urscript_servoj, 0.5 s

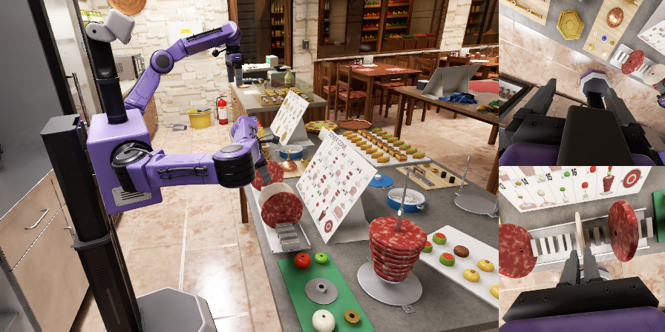R joints 100 44 82 115 44 102 54, 508 -145 172, 33 -9 -94, -25 -97 1, 13. L joints 146 11 7 45 32 -127 42, 577 318 457, 0 0 -100, 0 -100 0, 94. Torso joints 697. Base. Camera 85 -1065 693, 33 85 -42, 92 -39 -6
servoj([1.7375, 0.7757, 1.4384, 2.0001, 0.7646, 1.7880, 0.9343]) # right
rq_move(220) # right
servoj([2.5414, 0.1877, 0.1303, 0.7769, 0.5521, -2.2135, 0.7406]) # left
rq_move(0) # left
set_torso([0.697])
set_base([0.000, 0.000, 0.0000])

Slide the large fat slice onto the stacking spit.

servoj([1.6939, 0.7800, 1.4270, 1.9786, 0.7484, 1.7364, 0.9465]) # right
servoj([2.5398, 0.1873, 0.1306, 0.7746, 0.5531, -2.2152, 0.7416]) # left
